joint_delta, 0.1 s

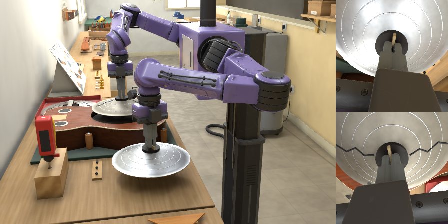R joints 114 23 75 112 -44 -92 22, 392 -9 161, 0 0 -100, 100 -1 0, 3. L joints 118 105 63 137 46 116 -76, 327 373 110, 1 0 -100, 94 33 0, 3. Torso joints 785. Base. Camera 439 1377 552, -15 -93 -32, -99 17 -2

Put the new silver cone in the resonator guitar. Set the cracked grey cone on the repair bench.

R527614485587506484479497 L545429553509552576504497 T499 B500500500
